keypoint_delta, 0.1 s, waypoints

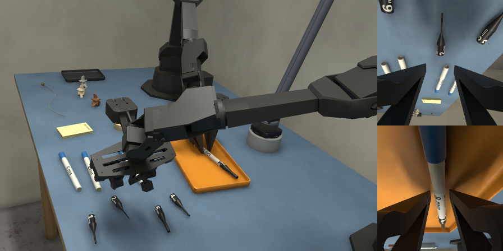R 105 468 797, 29 86 -43, 83 -1 56, 22. L -80 412 542, -29 86 42, -82 0 -57, 32. Camera 1288, 5 45 89, 99 -12 0

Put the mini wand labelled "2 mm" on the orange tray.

R499499501505499504497500499 L500500500
